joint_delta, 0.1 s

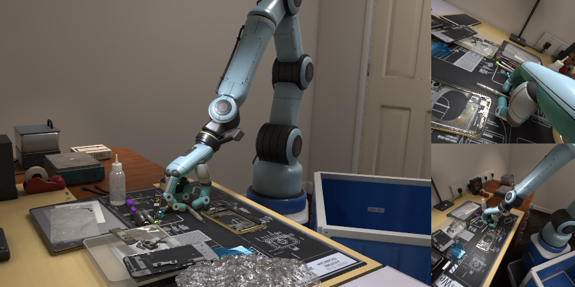R joints -67 -18 35 127 68 -8 -41, 431 434 1, -11 17 -98, 75 66 3, 6, tips 21 39 128, 21 73 130, 8 52 88, -12 48 78, -25 46 71. Camera 180 1314 361, 21 -96 -21, -98 -21 2

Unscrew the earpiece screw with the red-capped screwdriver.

R485586378558558458422500t500500500i500500500m500500500r500500500l500500500
